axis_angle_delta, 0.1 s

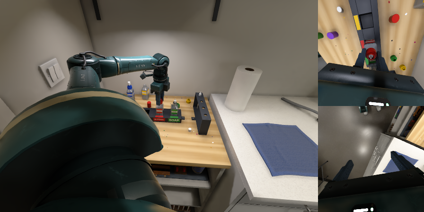R 401 -111 1240, 0 0 -100, 0 100 0, 110. L 373 584 994, 0 0 -100, 84 55 0, 29. Base. Head 60 38. Camera 73 75 1418, 40 68 -61, 87 -50 0

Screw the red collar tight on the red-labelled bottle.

right position: 0.0 0.0 0.0
left position: 0.0 0.1 0.0; rotation: 0.00 0.00 -1.00 28.0; gripper: 2.3
base: 0.0 0.0 0.0
